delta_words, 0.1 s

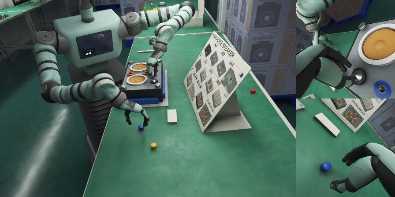R -96 558 692, 0 100 0, 99 0 -14, 47, tips 13 10 104, 17 68 106, 3 69 106. L -21 492 959, -1 100 -2, 55 2 83, 21, tips 13 -23 105, 18 -56 106, 4 -56 105. Base. Camera 612, -5 54 84, 100 9 0

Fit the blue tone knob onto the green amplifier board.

R right 2 down 5 away 5 close 4t500504500i500498500m500497499 L right 0 tipaway 0 close 1t500500500i500500500m500501500 B500500500
